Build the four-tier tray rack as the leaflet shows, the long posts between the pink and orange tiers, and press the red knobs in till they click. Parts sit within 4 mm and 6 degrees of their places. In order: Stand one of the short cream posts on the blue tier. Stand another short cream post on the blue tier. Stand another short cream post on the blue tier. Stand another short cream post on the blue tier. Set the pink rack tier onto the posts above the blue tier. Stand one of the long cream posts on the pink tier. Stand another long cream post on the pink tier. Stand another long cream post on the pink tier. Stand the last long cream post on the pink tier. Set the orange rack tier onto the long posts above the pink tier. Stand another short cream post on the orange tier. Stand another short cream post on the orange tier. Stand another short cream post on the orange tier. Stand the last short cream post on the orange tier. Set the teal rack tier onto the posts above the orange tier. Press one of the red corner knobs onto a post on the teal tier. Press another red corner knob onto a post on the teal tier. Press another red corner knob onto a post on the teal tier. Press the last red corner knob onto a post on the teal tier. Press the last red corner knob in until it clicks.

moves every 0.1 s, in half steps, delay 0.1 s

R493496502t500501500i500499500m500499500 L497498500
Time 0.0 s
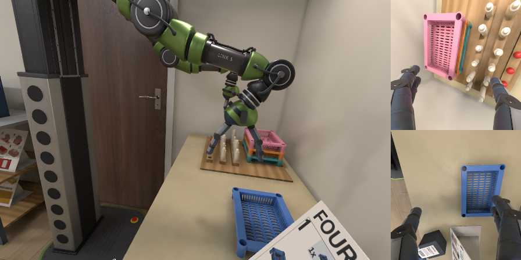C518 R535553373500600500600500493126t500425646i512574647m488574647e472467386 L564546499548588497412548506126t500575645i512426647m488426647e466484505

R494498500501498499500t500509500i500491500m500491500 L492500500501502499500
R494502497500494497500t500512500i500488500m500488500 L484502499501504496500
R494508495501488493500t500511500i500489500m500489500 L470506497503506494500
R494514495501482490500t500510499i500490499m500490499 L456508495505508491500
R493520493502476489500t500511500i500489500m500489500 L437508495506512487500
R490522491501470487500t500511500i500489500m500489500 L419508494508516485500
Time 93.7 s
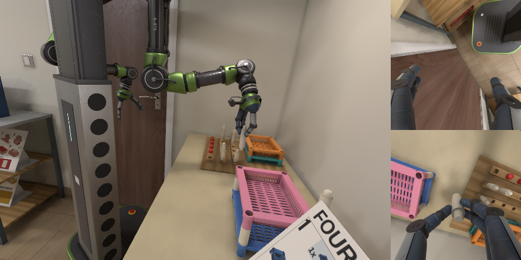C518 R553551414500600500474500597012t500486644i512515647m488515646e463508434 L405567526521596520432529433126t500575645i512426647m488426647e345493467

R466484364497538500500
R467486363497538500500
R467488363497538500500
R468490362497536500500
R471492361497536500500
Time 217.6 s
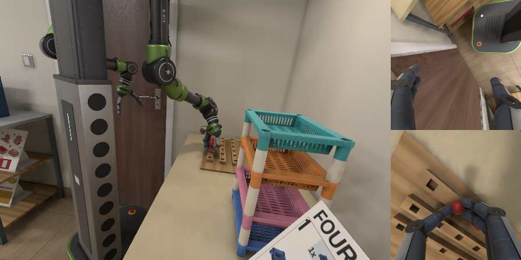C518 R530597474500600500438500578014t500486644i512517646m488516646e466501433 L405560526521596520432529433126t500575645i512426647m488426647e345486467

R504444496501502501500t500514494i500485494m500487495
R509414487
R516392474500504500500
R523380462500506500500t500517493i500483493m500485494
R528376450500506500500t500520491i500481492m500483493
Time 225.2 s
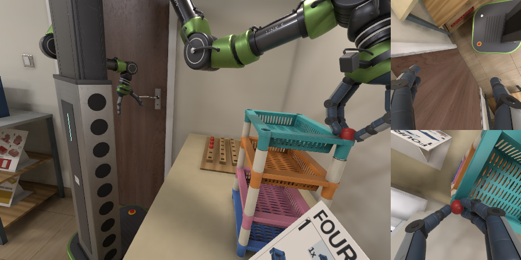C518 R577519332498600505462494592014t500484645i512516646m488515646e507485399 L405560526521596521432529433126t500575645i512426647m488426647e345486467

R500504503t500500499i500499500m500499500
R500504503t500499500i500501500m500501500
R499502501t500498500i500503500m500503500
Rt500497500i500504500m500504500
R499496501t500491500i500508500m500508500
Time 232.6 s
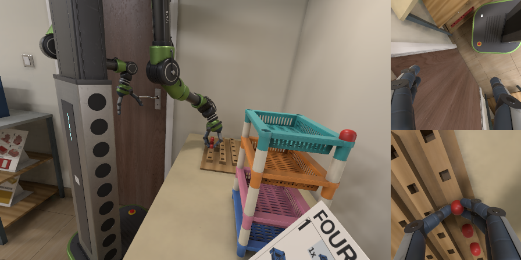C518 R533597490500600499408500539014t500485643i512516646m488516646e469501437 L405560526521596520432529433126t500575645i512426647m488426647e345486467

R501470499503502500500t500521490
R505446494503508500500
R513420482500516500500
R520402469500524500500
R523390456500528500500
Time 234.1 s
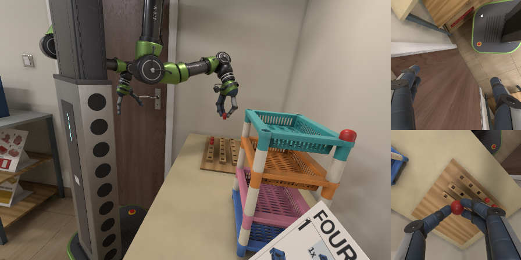C518 R540541456500600501440499580014t500485643i512516646m488515646e457501427 L405560526521596520432529433126t500575645i512426647m488426647e345486467

R491422390497530500500
R488428387497532500500
R488432385497532500500
R488438382497532500500
R486444378499532501500
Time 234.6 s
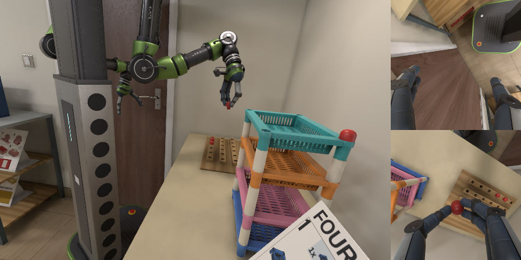C518 R538525433500600501460499592014t500485643i512516646m488515646e453500430 L405560526521596520432529433126t500575645i512426647m488426647e345486467

R486448375499532501500
R486454375497532500500
R487458373497532500500
R487464370497532500500
R490468367497532500500
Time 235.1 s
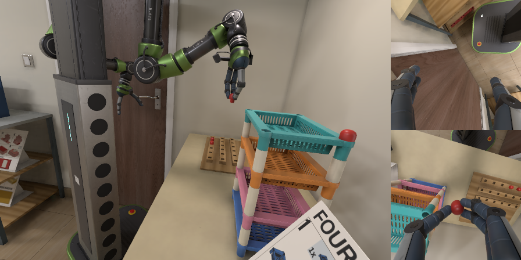C518 R535515406500600501483499598014t500485643i512516646m488515646e457501435 L405560526521596520432529433126t500575645i512426647m488426647e345486467

R491472366497530500500t500520491i500480492
R495476364497530500500
R498482364499532501500
R501486364499532501500
R504490364497532500500
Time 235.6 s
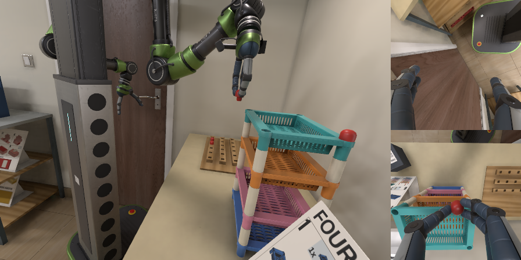C518 R534509378501600501506499600014t500485643i512516646m488515646e471501431 L405560526521596520432529433126t500575645i512426647m488426647e345486467

R508494362497532500500
R512498363497532500500
R517500365499532501500
R519508377497528500500
R517516397497524500500
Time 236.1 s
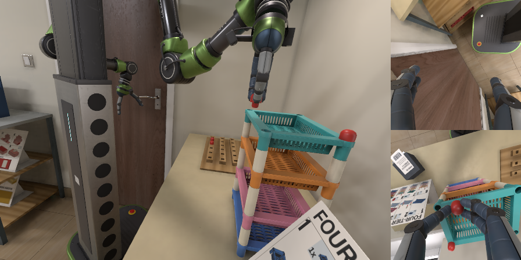C518 R537509349500600501529499596014t500485643i512516646m488515646e486498416 L405560526521596520432529433126t500575645i512426647m488426647e345486467

R513522428497518500500
R506522460
R503516484
R500510497
hold
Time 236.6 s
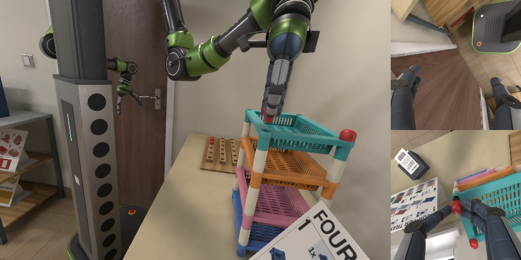C518 R539513336500600500538500592014t500485643i512516646m488515646e492494408 L405560526521596521432529433126t500575645i512426647m488426647e345486467

hold
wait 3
R497498503
R496496504
hold
hold
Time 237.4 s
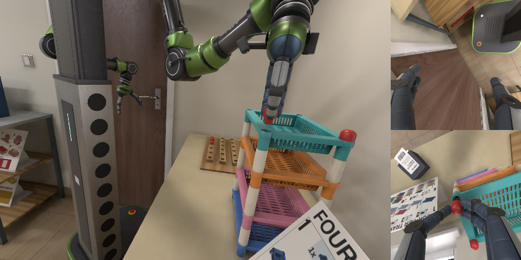C518 R539513337500600500538500592014t500485643i512516646m488515646e491495408 L405560526521596521432529433126t500575645i512426647m488426647e345486467

hold
R497508500504500498500
R496516502508500497500
R496522502510500495500
R497522500
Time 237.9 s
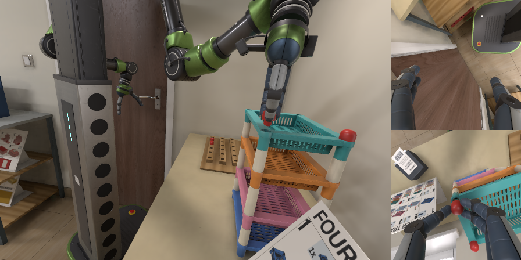C518 R539515337501600503538497592014t500485643i512516646m488515646e491495408 L405560526521596521432529433126t500575645i512426647m488426647e345486467

R497522500
R499520501
R497520503t500519492i500479491m500480491
R499518501500500500500
hold
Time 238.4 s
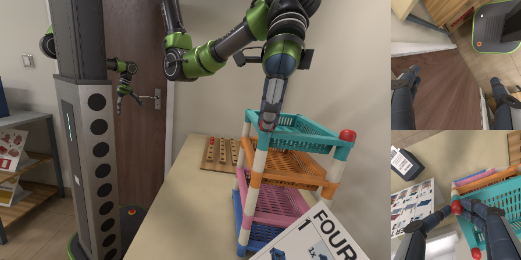C518 R539520337502600505538495592014t500484644i512516646m488515646e490495409 L405560526521596521432529433126t500575645i512426647m488426647e345486467

R499506501
hold
hold
R499498501501500501500
R499492501
R499492501
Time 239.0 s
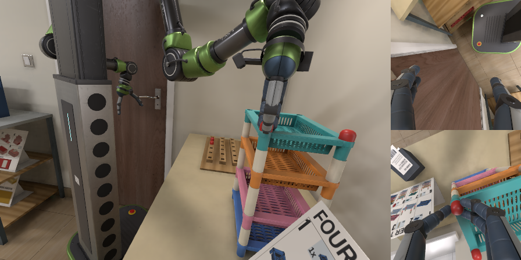C518 R539520337502600505538495592014t500484644i512516646m488515646e490495409 L405560526521596520432529433126t500575645i512426647m488426647e345486467

R499492501
hold
hold
hold
hold
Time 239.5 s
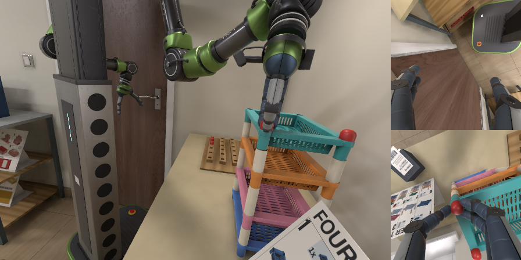C518 R539520337502600505538495592014t500484644i512516646m488515646e490495409 L405560526521596521432529433126t500575645i512426647m488426647e345486467

hold
R499502501t500510496i500489496m500490496
R499506501t500499500i500499500m500499500
Rt500499500i500501500m500501500
Rt500498500i500503500m500503500
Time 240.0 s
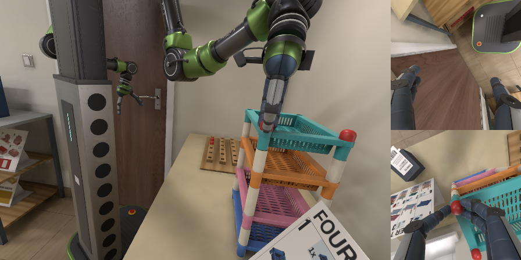C518 R539520337502600505538494592016t500483644i512517646m488516646e490495409 L405560526521596521432529433126t500575645i512426647m488426647e345486467

Rt500497500i500504500m500504500
R499496501t500491501i500509500m500509500
R499478501t500487501i500513500m500512500
R500458508t500490501i500512500
R504452541500490500500i500506500
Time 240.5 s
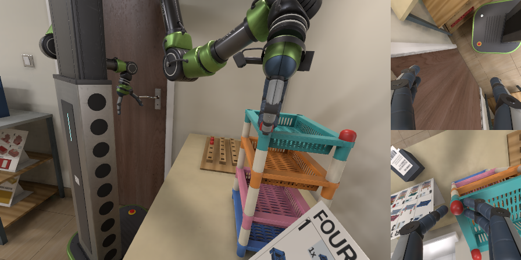C518 R539520337502600505538494592033t500475645i512525646m488524646e490495408 L405560526521596521432529433126t500575645i512426647m488426647e345486467

R509458580500480500500i500501500
R509472613500472500500
R511482628500468500500
R513492635500466500500
R513498635500466500500
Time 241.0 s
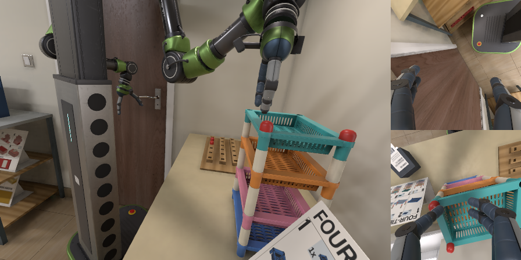C518 R541512353501600505525495597044t500469645i512530646m488530646e487497416 L405560526521596521432529433126t500575645i512426647m488426647e345486467

R512504634501466499500
R510510633501466499500
R510516633501466499500
R510522633501466499500
R509526631500468500500
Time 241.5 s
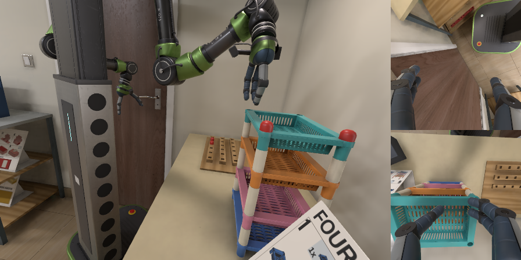C518 R544513382500600504499496600044t500469645i512530646m488530646e477501429 L405560526521596521432529433126t500575645i512426647m488426647e345486467

R506532631500468500500
R507536630501466499500
R506540629501466499500
R504544627501466499500
R501548625501466499500
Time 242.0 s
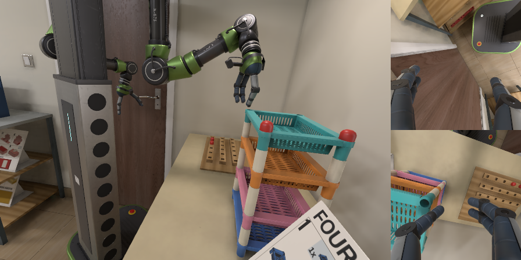C518 R546520410500600503475497597044t500469645i512530646m488530646e465501434 L405560526521596521432529433126t500575645i512426647m488426647e345486467

R500554623501466499500
R498558622501466499500
R498560622501466499500
R495564619500466500500
R494568618501466499500
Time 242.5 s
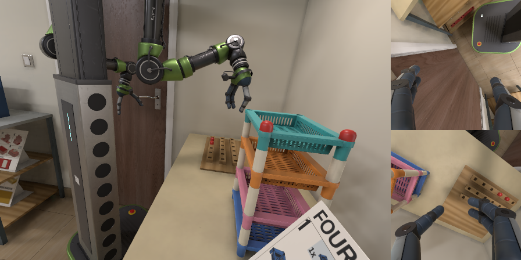C518 R546531437499600502451498587044t500469645i512530646m488530646e458501431 L405560526521596520432529433126t500575645i512426647m488426647e345486467

R492570617503466500500
R489572614503466500500
R488574613501466499500
R486576611501468499500
R485578610501468499500
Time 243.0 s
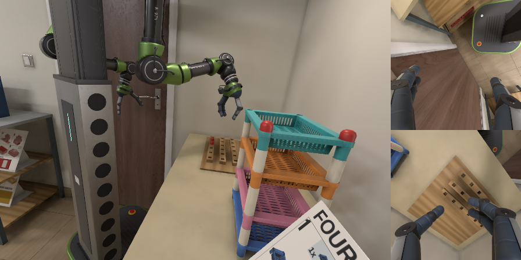C518 R544546462499600501430498572044t500469645i512530646m488530646e459501429 L405560526521596520432529433126t500575645i512426647m488426647e345486467

R483580609500466500500
R482582607500466500500
R479584605500466500500
R476584605503466500500
R474584603503466500500
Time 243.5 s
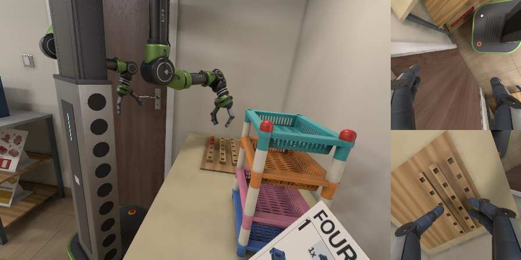C518 R539565487499600499413499550044t500469645i512530646m488530646e467501434 L405560526521596520432529433126t500575645i512426647m488426647e345486467

R474584598503468500500
R479582580501474499500
R485576556501480499500
R490558532
R496538513
